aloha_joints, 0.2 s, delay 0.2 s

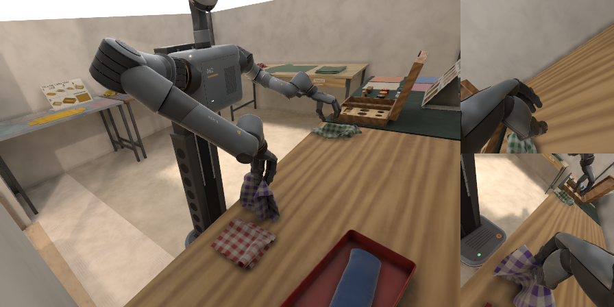R joints 93 81 -124 116 -59 33 114, 394 -176 921, 0 -20 -98, 2 98 -20, 0, tips 17 36 123, 24 52 125, 6 53 124, -13 47 121. L joints -32 63 0 138 13 -53 58, 447 362 963, 20 3 -98, -96 -19 -21, 28, tips 17 -24 124, 26 -69 125, 6 -69 124, -15 -69 121. Torso joints 705. Base. Camera 749 -716 1379, -58 66 -47, 78 61 -11
[-0.557, 1.094, 0.005, 2.410, 0.219, -0.931, 1.016, 0.29, 0.017, -0.024, 0.124, 0.026, -0.069, 0.125, 0.006, -0.069, 0.124, -0.015, -0.069, 0.121, 1.628, 1.420, -2.168, 2.027, -1.021, 0.568, 1.982, 0.00, 0.017, 0.036, 0.123, 0.024, 0.052, 0.125, 0.006, 0.053, 0.124, -0.013, 0.047, 0.121, 0.705, 0.000, 0.000, 0.000]

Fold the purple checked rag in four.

[-0.557, 1.094, 0.005, 2.409, 0.220, -0.930, 1.015, 0.29, 0.017, -0.024, 0.123, 0.025, -0.069, 0.125, 0.006, -0.069, 0.124, -0.015, -0.069, 0.120, 1.733, 1.159, -2.229, 1.982, -1.166, 0.520, 2.319, 0.00, 0.020, 0.059, 0.113, 0.023, 0.037, 0.118, 0.006, 0.046, 0.120, -0.013, 0.047, 0.121, 0.705, 0.000, 0.000, 0.000]
